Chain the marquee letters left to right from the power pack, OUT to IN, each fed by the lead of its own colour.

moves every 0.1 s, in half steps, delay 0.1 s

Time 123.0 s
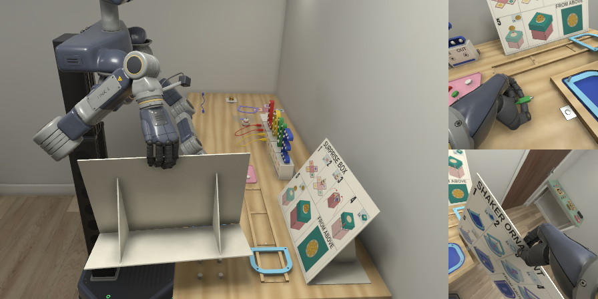C528 R467607439494599509552511415000t518546622i520559625m505554624r489548619l472554610e395601455 L505698522503589455400500494003t518466606i519441608m507456574r490460566l478461559e458646621

L499506502t500501499i500502499
Lt500494496i501507495m500500498r500499498l501500498
Lt501487494i502511493m500500497r500500497
Lt501486493i502512493m500500497r500500497l501500497
Lt501485492i503514492m500500497r500500497
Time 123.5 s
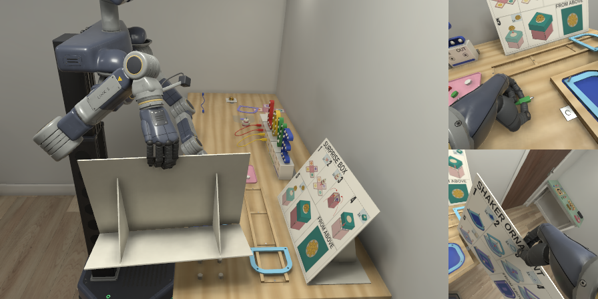C528 R467607439494599509552511415000t518546622i520559625m505554624r489548619l472554610e395602455 L505699522503589455400500494001t518466605i519443607m507456571r490460563l479460557e458646621

L496502503t501485492i502515491m500500497r500500497l500500498
L498494504m500500497r500500497l500500498
L498484504
L498460504t501487493i501514492m500500497r500499497l500499498
Rm500490495 L497440505498500499500t501491496i501510495m500500497l500499498
